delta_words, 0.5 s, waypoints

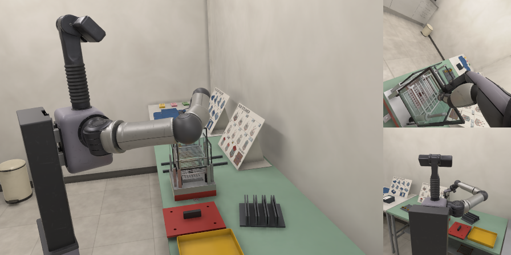R -27 409 1276, -1 100 10, -36 -9 93, 0, tips 13 33 104, 18 44 106, 6 43 105, -10 40 102. Base. Camera 1503, -2 29 96, 100 6 0

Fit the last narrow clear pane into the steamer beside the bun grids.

R right 1 down 54 near 2t499539475i496471482m498490495r501493496 B500500500
